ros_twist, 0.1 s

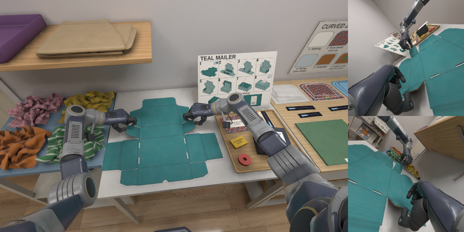R 600 -152 867, 14 33 -93, 23 91 35, 15, tips 17 25 105, 17 68 108, 6 43 74, -10 40 66, -22 39 60. L 602 146 867, 14 -33 -93, -21 91 -35, 15, tips 17 -25 105, 17 -68 108, 6 -43 74, -10 -40 66, -22 -40 59. Base. Head -7 49. Camera 111 -10 1488, 65 -8 -75, -12 -99 0

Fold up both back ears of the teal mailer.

right_twist: {linear: {x: -0.001, y: -0.073, z: -0.015}, angular: {x: 0.00, y: 0.00, z: 0.00}}
right_gripper: {position: 0.011}
right_thumb: {thumb_x: 0.000, thumb_y: 0.000, thumb_z: 0.000}
right_index: {index_x: 0.000, index_y: 0.000, index_z: 0.000}
right_middle: {middle_x: 0.000, middle_y: 0.000, middle_z: 0.000}
right_ring: {ring_x: 0.000, ring_y: 0.000, ring_z: 0.000}
right_little: {little_x: 0.000, little_y: 0.000, little_z: 0.000}
left_twist: {linear: {x: 0.003, y: 0.061, z: -0.014}, angular: {x: 0.02, y: -0.01, z: 0.04}}
left_gripper: {position: 0.011}
left_thumb: {thumb_x: 0.000, thumb_y: 0.000, thumb_z: 0.000}
left_index: {index_x: 0.000, index_y: 0.000, index_z: 0.000}
left_middle: {middle_x: 0.000, middle_y: 0.000, middle_z: 0.000}
left_ring: {ring_x: 0.000, ring_y: 0.000, ring_z: 0.000}
left_little: {little_x: 0.000, little_y: 0.000, little_z: 0.000}
cmd_vel: {linear: {x: 0.000, y: 0.000}, angular: {z: 0.00}}
head: {pan: 0.00, tilt: 0.00}
